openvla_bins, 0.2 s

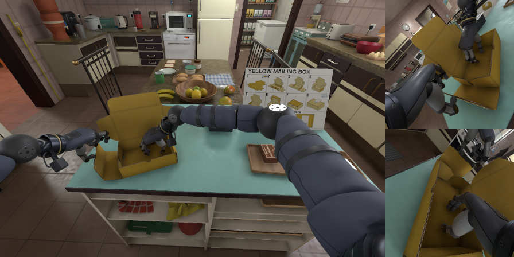R -163 100 690, -3 69 72, -100 1 -5, 41, tips 16 20 124, 24 76 125, 6 77 125, -10 40 66, -21 39 59. L -344 78 594, 7 52 85, -49 76 -43, 34, tips 16 -14 111, 15 -81 113, 6 -43 75, -10 -40 66, -22 -39 60. Base. Head -19 40. Camera 536, 0 -77 -64

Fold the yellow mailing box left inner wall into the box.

128 128 128 128 129 127 95 128 129 128 128 128 128 128 128 128 128 128 128 128 128 128 131 123 123 124 111 106 88 129 129 129 128 128 128 128 128 128 128 128 128 128 128 128 128 128 128 128 128
